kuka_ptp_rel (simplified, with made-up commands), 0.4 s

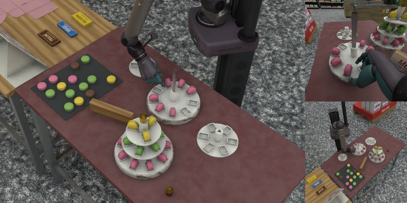R joints -12 52 -5 109 -124 -63 64, 328 178 72, -55 4 -84, 4 100 3, 32, tips 15 14 125, 15 79 125, 6 43 70, -10 40 61, -22 40 55. Torso joints 752. Base. Camera 665 1454 1439, -15 -64 -75, -98 22 1

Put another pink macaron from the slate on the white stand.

PTP_REL {A1 8.61, A2 2.55, A3 0.33, A4 -3.23, A5 8.35, A6 -2.29, A7 0.45}
GRIP(31.7)
SET_thumb({thumb_x -0.1, thumb_y 1.2, thumb_z 0.0})
SET_middle({middle_x 0.0, middle_y 0.5, middle_z 1.9})
SET_ring({ring_x 0.0, ring_y -0.6, ring_z 1.6})
SET_little({little_x -0.6, little_y 0.2, little_z 0.7})
